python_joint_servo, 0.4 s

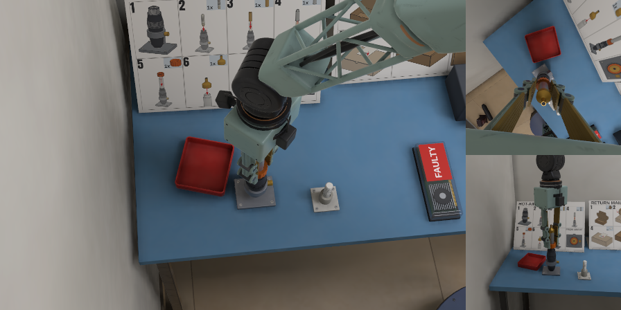R joints 30 40 106 0 34 -168, 682 -378 158, 0 0 -100, -67 -74 0, 38. Torso joints 148. Camera 792 142 1362, -5 -41 -91, -99 10 1
arm.servo_j([0.524, 0.703, 1.849, -0.007, 0.589, -2.927])
arm.gripper.move(0.038)
torso.move(0.148)

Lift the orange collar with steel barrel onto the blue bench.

arm.servo_j([0.524, 0.692, 1.846, -0.007, 0.602, -2.926])
arm.gripper.move(0.000)
